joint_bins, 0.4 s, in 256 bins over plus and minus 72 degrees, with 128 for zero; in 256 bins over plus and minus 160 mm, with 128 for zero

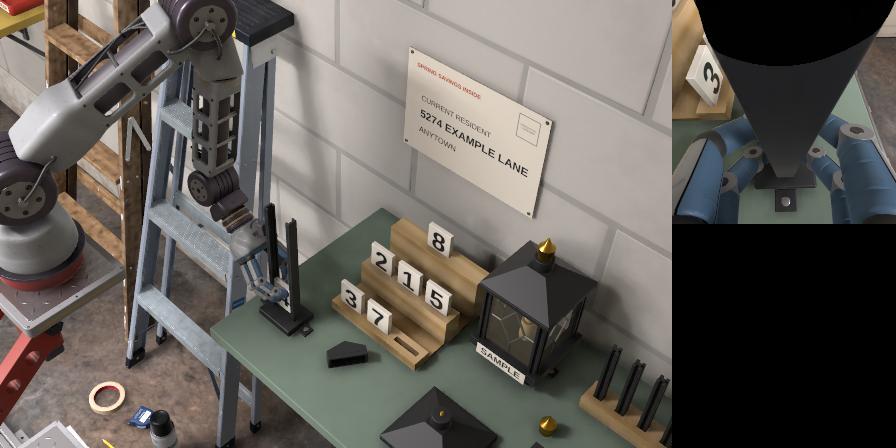R joints 19 52 136 -112 55 -82, 543 -308 72, -3 -79 -62, -100 2 2, 4, tips 18 -10 146, 18 10 146, -18 10 146, -18 -10 146. Torso joints 517. Camera -203 -1189 1373, 51 50 -70, 70 -71 0

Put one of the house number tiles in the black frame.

128 131 127 127 129 130 0 128 125 129 128 132 130 128 133 131 128 124 131 128
